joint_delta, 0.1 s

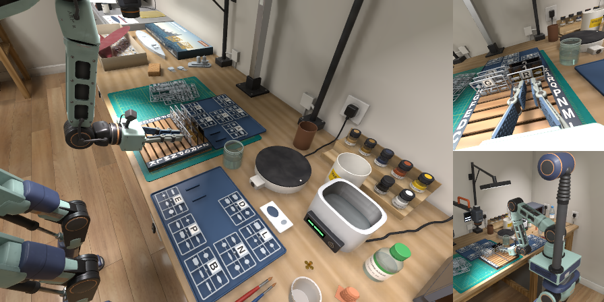R joints -1 67 -3 133 -2 -89 2, 544 -15 838, 93 0 -37, 0 -100 1, 14. Torso joints 398. Base. Camera 357 -608 1338, 41 60 -68, 85 -52 6

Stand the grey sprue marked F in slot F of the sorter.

R493398500526505662498500
